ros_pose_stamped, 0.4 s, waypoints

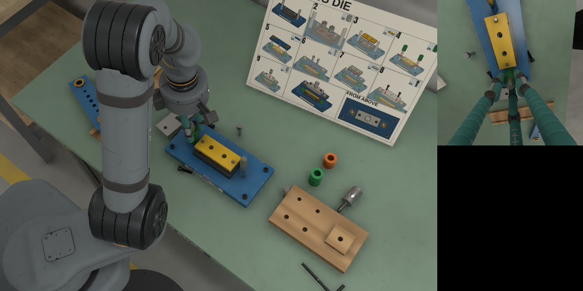R 470 38 85, 0 0 -100, -87 -49 0, 28. Camera 111 -365 970, 36 32 -88, 61 -79 -4
pose: {position: {x: 0.4702, y: 0.0383, z: 0.0854}, orientation: {x: -0.864, y: 0.504, z: 0.001, w: 0.001}}
gripper: {position: 0.0282}

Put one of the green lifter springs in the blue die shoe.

pose: {position: {x: 0.4701, y: 0.0384, z: 0.0680}, orientation: {x: -0.864, y: 0.504, z: 0.001, w: 0.002}}
gripper: {position: 0.0000}
